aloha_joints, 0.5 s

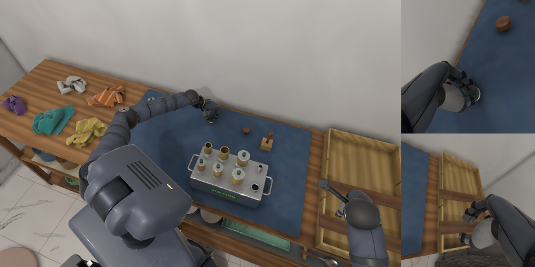R joints 62 73 -42 116 64 -87 45, 511 -370 269, 0 0 -100, 99 -17 0, 25, tips 14 27 124, 24 67 125, 7 66 125, -10 41 66, -22 39 59. L joints 66 43 -75 63 77 -43 -3, 694 298 38, 1 0 -100, -93 37 -1, 8, tips 15 -34 125, 24 -57 126, 6 -57 126, -10 -40 66, -21 -39 59. Torso joints 705. Base. Camera 32 -200 1029, 45 39 -81, 65 -76 -1
[1.158, 0.742, -1.313, 1.101, 1.347, -0.759, -0.056, 0.08, 0.015, -0.034, 0.125, 0.024, -0.057, 0.126, 0.006, -0.057, 0.126, -0.010, -0.040, 0.066, -0.021, -0.039, 0.059, 1.078, 1.274, -0.734, 2.032, 1.120, -1.515, 0.793, 0.26, 0.014, 0.027, 0.124, 0.024, 0.067, 0.125, 0.007, 0.066, 0.125, -0.010, 0.041, 0.066, -0.022, 0.039, 0.059, 0.705, 0.000, 0.000, 0.000]

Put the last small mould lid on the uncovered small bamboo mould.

[1.180, 0.757, -1.307, 1.130, 1.347, -0.799, -0.038, 0.00, 0.016, -0.045, 0.121, 0.023, -0.053, 0.124, 0.006, -0.052, 0.123, -0.010, -0.040, 0.062, -0.020, -0.039, 0.056, 1.078, 1.275, -0.733, 2.033, 1.120, -1.514, 0.793, 0.26, 0.015, 0.027, 0.125, 0.024, 0.067, 0.125, 0.007, 0.067, 0.125, -0.010, 0.041, 0.066, -0.022, 0.039, 0.058, 0.705, 0.000, 0.000, 0.000]
